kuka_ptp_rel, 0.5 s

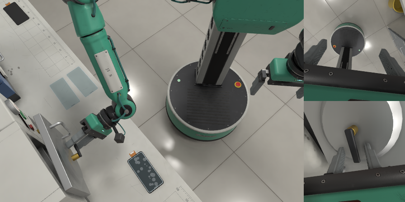R joints -52 129 12 107 20 -73 53, 635 -593 1073, 62 -73 -27, 11 -27 96, 40. L joints 117 16 -87 93 -63 98 -100, 501 -19 1295, 0 0 -100, 0 -100 0, 110. Torso joints 704. Camera 833 -318 1909, -41 -4 -91, -9 100 0

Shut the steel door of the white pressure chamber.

R: PTP_REL {A1 -0.37, A2 -0.95, A3 -3.19, A4 -3.27, A5 -7.98, A6 3.51, A7 -1.19}
